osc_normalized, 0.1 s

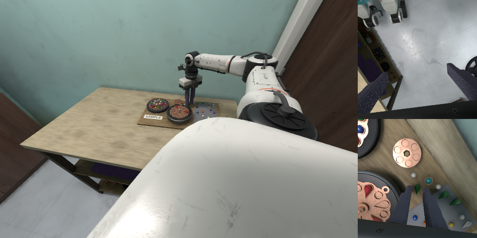R 356 -650 44, 0 0 -100, -45 -89 0, 24. L 417 308 455, 0 0 -100, 0 100 0, 128. Base. Head -61 43. Camera 110 -72 483, 36 -64 -68, -87 -49 0

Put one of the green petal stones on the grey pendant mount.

[-0.005, -0.003, -0.031, 0.000, 0.000, -0.014, 0.62, 0.000, 0.000, 0.000, 0.000, 0.000, 0.000, -1.00, 0.000, 0.000, 0.000, 0.000, 0.000]
